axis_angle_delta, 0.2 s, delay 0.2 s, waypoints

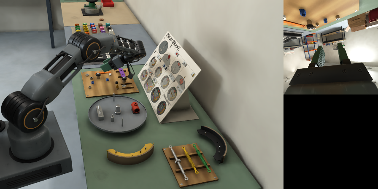R 476 332 122, -67 48 -56, -58 -81 1, 39. Base. Camera 35 -845 807, 40 72 -56, 89 -45 7

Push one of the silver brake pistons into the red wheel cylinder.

position: -0.4 8.1 -3.5; rotation: 0.36 0.26 -0.90 35.9
base: 0.0 0.0 0.0
